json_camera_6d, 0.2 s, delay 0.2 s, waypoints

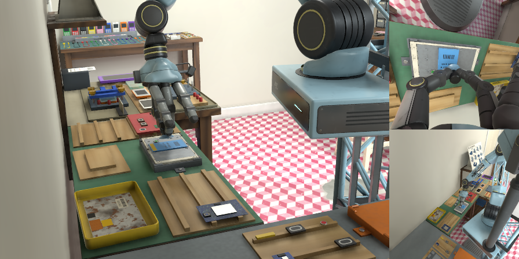R -73 -6 1133, 14 99 3, 35 -2 -94, 6, tips 0 -16 173, 30 126 155, 0 13 177, -30 125 157. Base. Camera 442, -4 -94 -33
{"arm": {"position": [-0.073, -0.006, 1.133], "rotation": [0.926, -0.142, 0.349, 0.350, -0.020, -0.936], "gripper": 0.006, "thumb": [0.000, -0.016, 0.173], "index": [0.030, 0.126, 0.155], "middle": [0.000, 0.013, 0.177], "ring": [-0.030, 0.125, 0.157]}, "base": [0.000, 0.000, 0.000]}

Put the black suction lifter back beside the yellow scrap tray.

{"arm": {"position": [-0.091, -0.008, 1.105], "rotation": [0.816, -0.194, 0.545, 0.556, 0.005, -0.831], "gripper": 0.000, "thumb": [0.000, 0.016, 0.155], "index": [0.030, 0.126, 0.155], "middle": [0.000, -0.038, 0.139], "ring": [-0.030, 0.127, 0.156]}, "base": [0.001, 0.000, 0.000]}
